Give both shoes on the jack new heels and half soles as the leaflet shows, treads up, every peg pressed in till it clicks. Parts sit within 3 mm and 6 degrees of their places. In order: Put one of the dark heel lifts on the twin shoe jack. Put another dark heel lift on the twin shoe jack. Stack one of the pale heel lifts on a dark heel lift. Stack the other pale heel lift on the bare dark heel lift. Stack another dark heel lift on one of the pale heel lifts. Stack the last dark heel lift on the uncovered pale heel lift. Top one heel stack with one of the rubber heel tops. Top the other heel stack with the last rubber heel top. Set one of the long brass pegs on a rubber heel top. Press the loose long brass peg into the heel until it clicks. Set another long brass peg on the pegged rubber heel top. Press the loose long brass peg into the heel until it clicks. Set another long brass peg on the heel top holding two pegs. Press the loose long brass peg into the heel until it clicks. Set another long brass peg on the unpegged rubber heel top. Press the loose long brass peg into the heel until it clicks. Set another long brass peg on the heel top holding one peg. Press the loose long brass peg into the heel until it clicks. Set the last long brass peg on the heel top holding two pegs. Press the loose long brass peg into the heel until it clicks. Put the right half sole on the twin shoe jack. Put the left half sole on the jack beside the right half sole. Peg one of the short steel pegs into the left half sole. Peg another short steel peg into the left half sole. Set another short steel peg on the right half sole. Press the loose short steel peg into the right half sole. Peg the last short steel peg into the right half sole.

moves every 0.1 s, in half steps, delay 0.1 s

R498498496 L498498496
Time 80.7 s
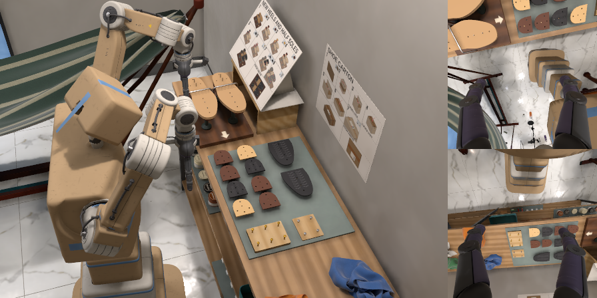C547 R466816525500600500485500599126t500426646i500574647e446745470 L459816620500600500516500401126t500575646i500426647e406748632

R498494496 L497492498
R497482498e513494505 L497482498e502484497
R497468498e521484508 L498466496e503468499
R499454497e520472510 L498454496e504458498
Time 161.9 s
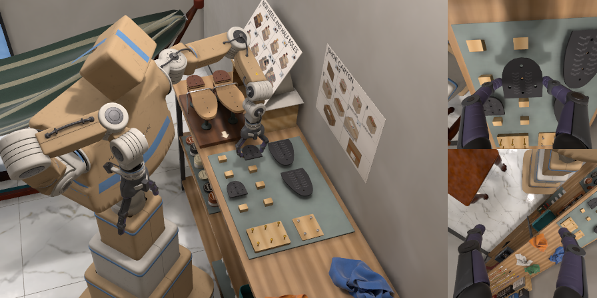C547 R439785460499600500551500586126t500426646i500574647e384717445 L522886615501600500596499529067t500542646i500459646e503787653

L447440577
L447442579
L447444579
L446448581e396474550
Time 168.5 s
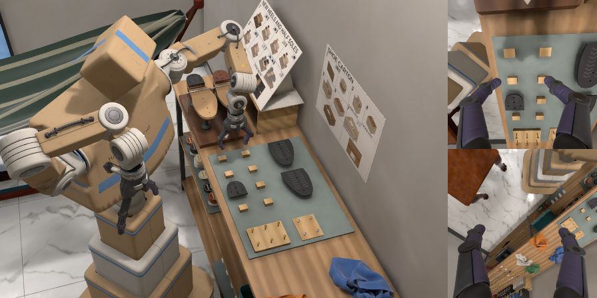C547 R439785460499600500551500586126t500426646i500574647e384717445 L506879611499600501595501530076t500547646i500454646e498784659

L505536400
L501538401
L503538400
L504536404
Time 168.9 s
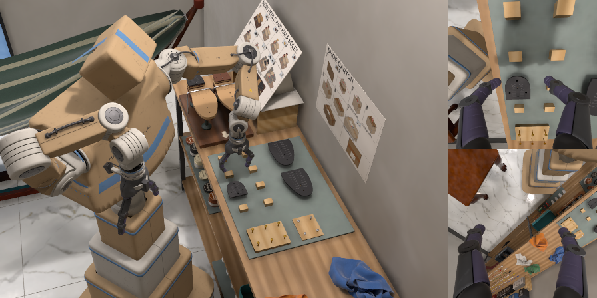C547 R439785460499600500551500586126t500426646i500574647e384717445 L507888590499600501595500530076t500547646i500454646e512793639

L502526431
L499510466
L498502488
hold
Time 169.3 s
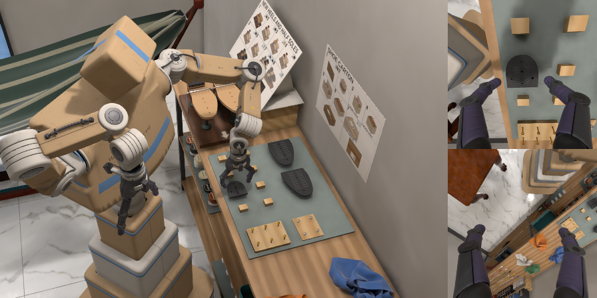C547 R438785460499600500551500586126t500426646i500574647e384716445 L508893577500600501595500530076t500547646i500454646e516799624

L498498500
hold
L498500500498502500500
L498516500
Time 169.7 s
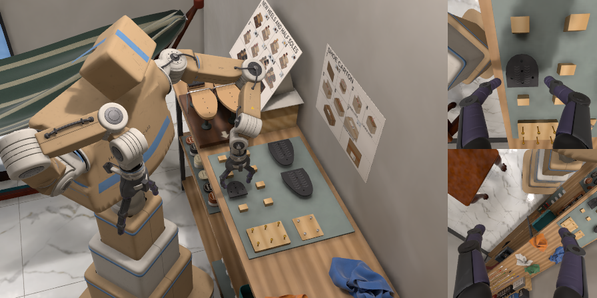C547 R438785460499600500551500586126t500426646i500574647e384717445 L508893577500600500595500530076t500547646i500454646e516800624

L498534500
L498538498
L498532498
L498518500
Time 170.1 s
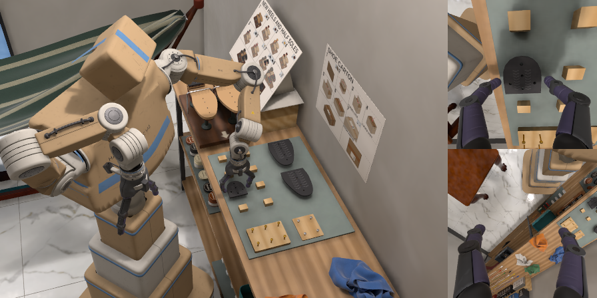C547 R438785460499600500551500586126t500426646i500574647e384717445 L508900577499600500596501529076t500547646i500454646e515803623

hold
hold
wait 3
L500498500
hold
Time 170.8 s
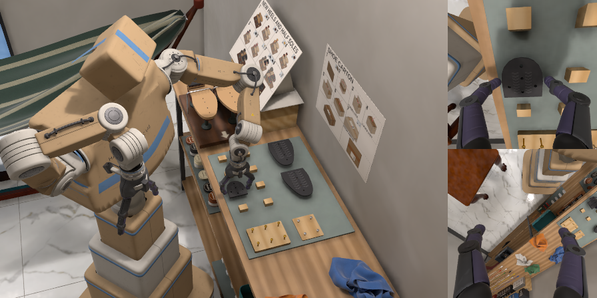C547 R438785460499600500551500586126t500426646i500574647e384717445 L508902577499600500596501529076t500547646i500454646e515804623

hold
hold
Lt500494500i500505500
hold
Lt500494500i500505500
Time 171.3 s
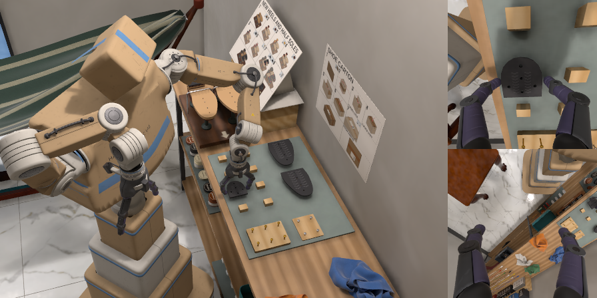C547 R438785460499600500551500586126t500426646i500574647e384717445 L508902577499600500596501529071t500544646i500456646e515804623

Lt500499500i500501500
Lt500496500i500507500
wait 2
Lt500496500
L498484502
L498462502e509476503
L498444512
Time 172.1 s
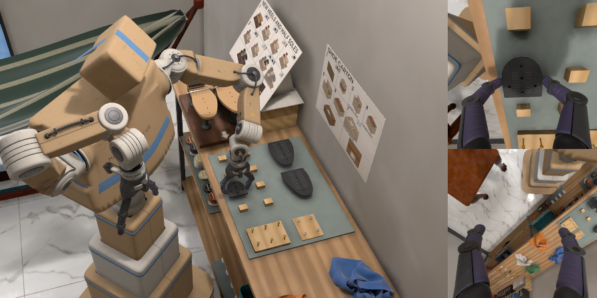C547 R438785460499600500551500586126t500426646i500574647e384717445 L508901577499600500596501529067t500542646i500458647e515804623

L493438535
L493442562500500500500
L492450584
L490456597
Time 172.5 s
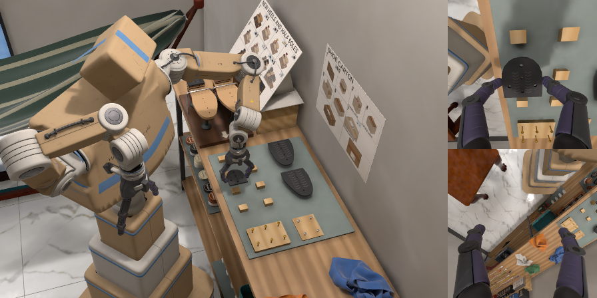C547 R438785460499600500551500586126t500426646i500574647e384717445 L508889584500600499596500529067t500542646i500458647e515796632

L491458600
L491460599
L491458599
L490458597
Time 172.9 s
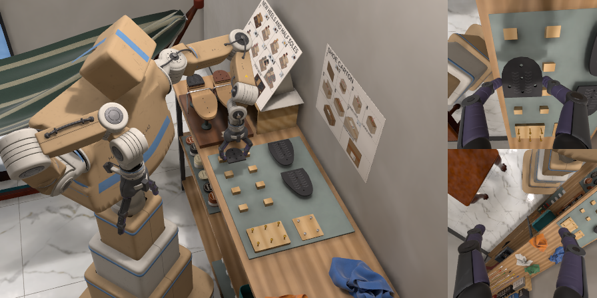C547 R438785460499600500551500586126t500426646i500574647e384717445 L506880605500600499596500529067t500542646i500458647e503787653

L491458599
L491460599
L491460599502498500500e405468553
L489464603e401472543
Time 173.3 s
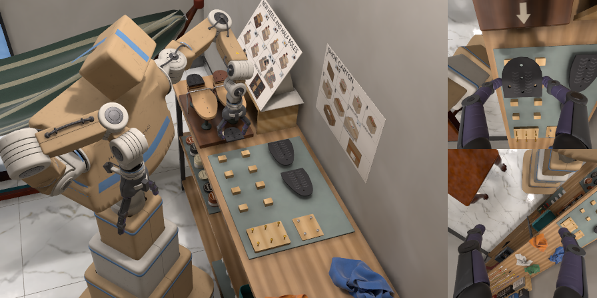C547 R438785460499600500551500586126t500426646i500574647e384717445 L505872626500600499596501529067t500542646i500458647e484778669

L489472603e408478532
L487478603
L485484603
L484488606
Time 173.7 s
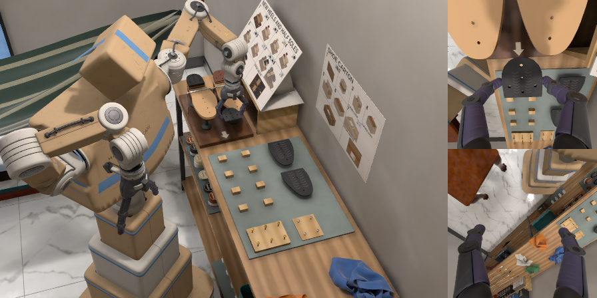C547 R438785460499600500551500586126t500426646i500574647e385717445 L503866648500600499595501530067t500542646i500458647e465772676

L484492606
L484496608
L482498608e472498502
L481496604e482498501
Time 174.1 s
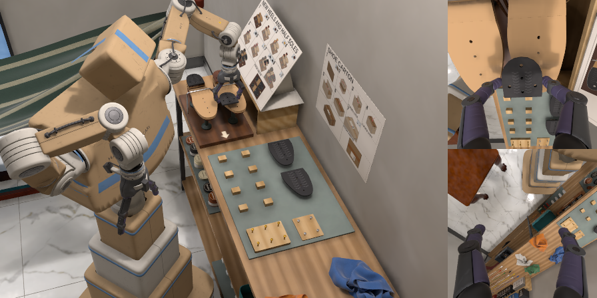C547 R438785460499600500551500586126t500426646i500574647e385717445 L500865670499600499595501530067t500542646i500458647e454768677

L482496606e492494499
L482496608
L482496608502498498500
L483500604
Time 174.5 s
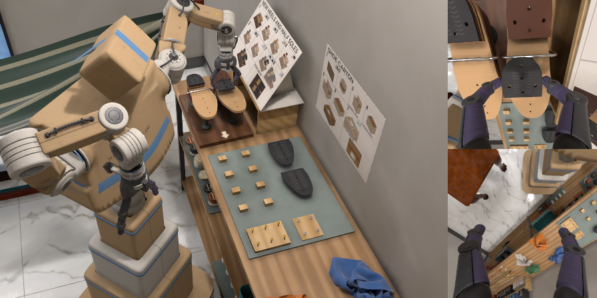C547 R438785460499600500551500586126t500426646i500574647e385717445 L496865693499600498595501530067t500542646i500458647e453768677

L483506602
L486510579
L490514544
L496512515
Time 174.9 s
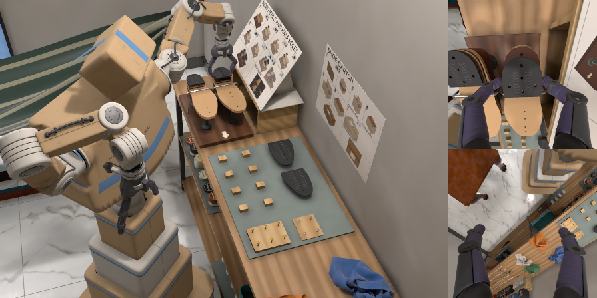C547 R438785461499600500551500586126t500426646i500574647e384717445 L493867714500600498595500531067t500542646i500458647e461770677

hold
hold
L497498496502500502500
L498498498
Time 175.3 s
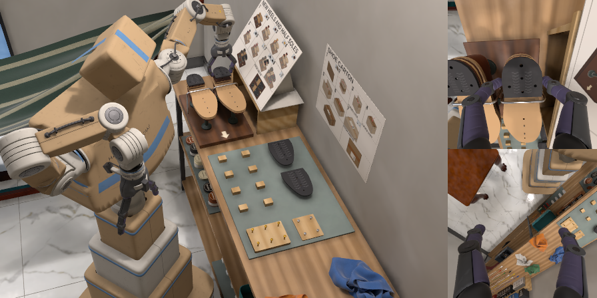C547 R438785460499600500551500586126t500426646i500574647e384717445 L493869716500600499595500531067t500542646i500458647e462772676

hold
hold
L495498497502500500500
L495500495504500499500
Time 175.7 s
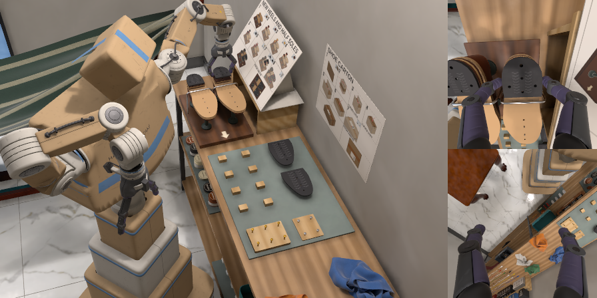C547 R439785460499600500551500586126t500426646i500574647e385717445 L493869716499600500595501531067t500542646i500458647e463772676

L495504497506500499500
L495506497
L498506498
L498506500
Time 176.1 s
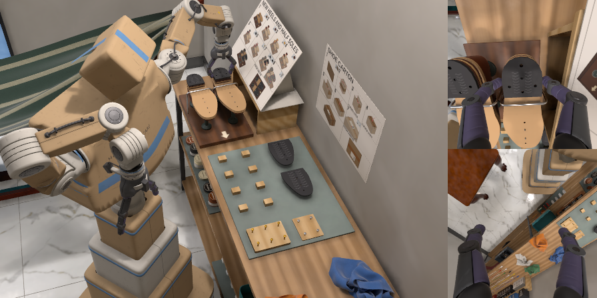C547 R438785460499600500551500586126t500426646i500574647e384717445 L493870715500600503595500531067t500542646i500458647e461772677

L498504498
hold
hold
Lt500497500i500504500
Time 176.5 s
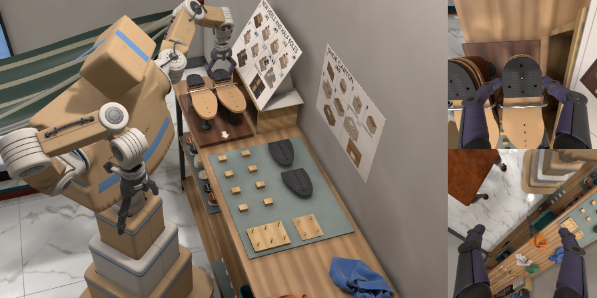C547 R439785460499600500551500586126t500426646i500574647e385717445 L493871715500600503595500531067t500542646i500458647e461773677

Lt500499500i500501500
Lt500501500i500499500
Lt500503500i500497500
Lt500504500i500496500
